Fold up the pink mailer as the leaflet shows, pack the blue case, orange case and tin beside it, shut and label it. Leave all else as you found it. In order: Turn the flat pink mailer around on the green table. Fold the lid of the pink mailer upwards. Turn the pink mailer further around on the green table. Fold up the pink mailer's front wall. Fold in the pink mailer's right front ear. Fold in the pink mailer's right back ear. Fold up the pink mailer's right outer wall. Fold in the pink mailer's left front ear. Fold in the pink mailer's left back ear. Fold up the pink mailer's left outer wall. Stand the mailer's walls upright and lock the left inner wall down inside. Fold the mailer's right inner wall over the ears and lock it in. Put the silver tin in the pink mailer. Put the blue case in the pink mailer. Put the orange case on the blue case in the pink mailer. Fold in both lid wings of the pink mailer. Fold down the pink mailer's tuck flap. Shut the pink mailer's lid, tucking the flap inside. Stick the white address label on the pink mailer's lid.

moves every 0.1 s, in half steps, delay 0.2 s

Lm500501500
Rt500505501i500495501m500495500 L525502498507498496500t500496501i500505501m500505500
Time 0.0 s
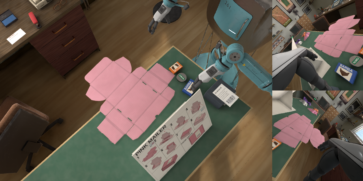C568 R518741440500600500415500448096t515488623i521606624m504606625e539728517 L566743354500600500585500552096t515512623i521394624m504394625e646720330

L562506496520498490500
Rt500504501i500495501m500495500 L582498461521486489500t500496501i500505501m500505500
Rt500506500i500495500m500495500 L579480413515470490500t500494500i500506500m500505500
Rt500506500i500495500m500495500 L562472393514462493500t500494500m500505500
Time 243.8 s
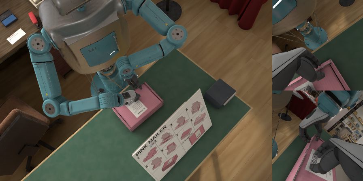C568 R473766340501600500586499551034t515523624i521572625m504571625e384735326 L484769362552575458558434453024t515472625i521434625m504434626e534708398

R458456468t498485500i500515500m500514499 L527450545506472517500t500517500i500483500m500484500
R441460457t498491500 L541446540507462522500t500517500i500484500m500484500
R434460454m500503500 L545446540507460522500
R432460454502500499500 L549446542505460523500
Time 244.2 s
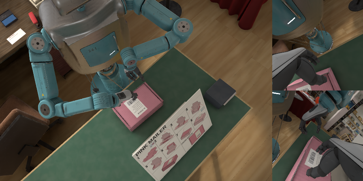C568 R467757336500600500587500550069t516505625i522588626m504589625e381732323 L486760373547582469572443460057t515488625i521417626m504417626e540706405

R434460454499500496500 L549446542505462523500
R433462455498500494500 L548448545503466522500i500499500
R434460457498500494500 L548448545500468519500
R432460458498498494500 L548448548499470517500
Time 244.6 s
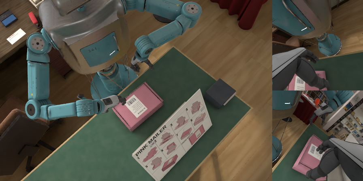C568 R453749327502600500587498550073t515502625i522591625m504591625e368727320 L496749382539591484589458481073t515497625i521410626m504410626e551701423

R437462462497498495500 L544450545499474513500
R460476476498500497500 L527468527498484508500
R485492491499500498500
L502500499
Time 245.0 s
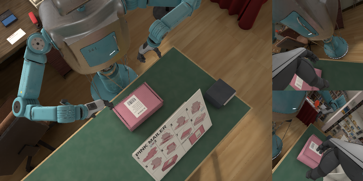C568 R440741319507600498586495551073t515502625i522591625m504591625e355722321 L505739392531595490595469500073t515497625i521409626m504409626e556696446

R502500499 L502502499502500499500
hold
hold
hold
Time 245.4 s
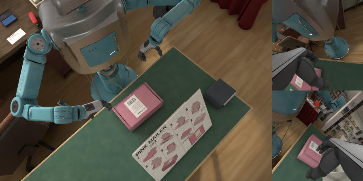C568 R439740318507600498586495551073t515502625i522591625m504591625e353721321 L505738392530595491595470501073t515497625i521409626m504409626e556695449

hold
hold
hold
hold
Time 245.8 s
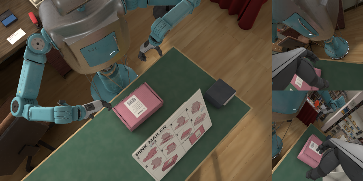C568 R439740318507600498586495551073t515502625i522591625m504591625e354721321 L505738392531595491595469501073t515497625i521409626m504409626e556695449

hold
hold
hold
hold
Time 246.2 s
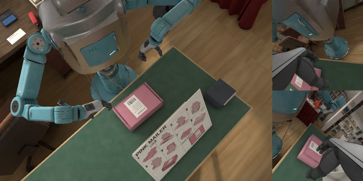C568 R439740318507600498586495551073t515502625i522591625m504591625e354721321 L505738392531595491595469501073t515497625i521409626m504409626e556695449

done
